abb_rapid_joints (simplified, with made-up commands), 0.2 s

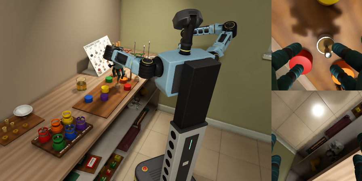R joints -22 126 28 122 119 -74 -47, 395 -264 284, 0 0 -100, 0 100 0, 112, tips 19 -66 131, 19 66 131, -19 66 131, -19 -66 131. L joints 95 30 -114 69 -78 73 46, 570 204 125, -2 1 -100, 98 17 -2, 42, tips 19 29 131, 19 -29 131, -19 -28 131, -19 29 131. Torso joints 738. Base. Camera -861 782 927, 76 -40 -51, -43 -90 6
T_ROB_R: MoveAbsJ [-22.3,126.3,27.9,121.8,119.3,-73.9,-46.5], v10, fine, tool0;
T_ROB_R: g_MoveTo 111.7;
T_ROB_R: Set_thumb [18.6,-65.8,131.2];
T_ROB_R: Set_index [18.6,65.7,131.2];
T_ROB_R: Set_middle [-18.6,65.7,131.2];
T_ROB_R: Set_ring [-18.6,-65.7,131.2];
T_ROB_L: MoveAbsJ [95.0,30.1,-113.9,69.1,-77.7,72.8,46.0], v10, fine, tool0;
T_ROB_L: g_MoveTo 41.6;
T_ROB_L: Set_thumb [18.8,28.9,131.0];
T_ROB_L: Set_index [18.6,-28.9,130.9];
T_ROB_L: Set_middle [-18.6,-28.3,130.7];
T_ROB_L: Set_ring [-18.6,28.9,130.8];
Set_torso [737.8];
Set_base [0.0,0.0,0.0];

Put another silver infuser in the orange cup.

T_ROB_R: MoveAbsJ [-22.3,126.2,27.9,121.9,119.4,-73.9,-46.5], v10, fine, tool0;
T_ROB_L: MoveAbsJ [91.0,21.9,-112.6,57.2,-76.9,72.1,43.1], v300, fine, tool0;
T_ROB_L: g_MoveTo 41.5;
T_ROB_L: Set_thumb [18.8,29.4,131.0];
T_ROB_L: Set_index [18.6,-29.3,130.9];
T_ROB_L: Set_middle [-18.6,-27.9,130.8];
